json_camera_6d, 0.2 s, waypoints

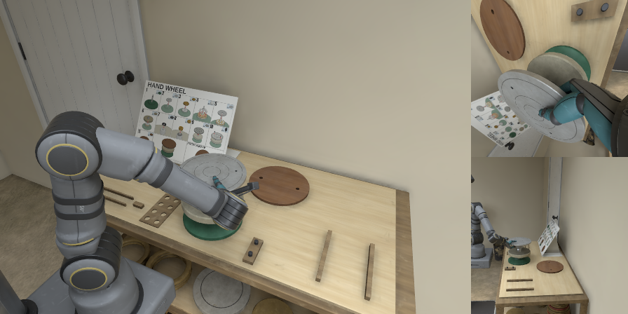R -58 68 829, -28 -65 71, -5 75 66, 4, tips 15 32 104, 19 48 105, 7 49 105. Base. Camera 701, 2 -84 -55
{"arm": {"position": [-0.058, 0.068, 0.829], "rotation": [0.959, -0.150, 0.239, -0.049, 0.748, 0.662], "gripper": 0.004, "thumb": [0.015, 0.032, 0.104], "index": [0.019, 0.048, 0.105], "middle": [0.007, 0.049, 0.105]}, "base": [0.000, 0.000, 0.000]}

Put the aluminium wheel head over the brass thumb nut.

{"arm": {"position": [-0.058, 0.075, 0.833], "rotation": [0.959, -0.150, 0.239, -0.051, 0.741, 0.669], "gripper": 0.000, "thumb": [0.018, 0.061, 0.087], "index": [0.016, 0.027, 0.094], "middle": [0.004, 0.034, 0.098]}, "base": [0.000, 0.000, 0.000]}
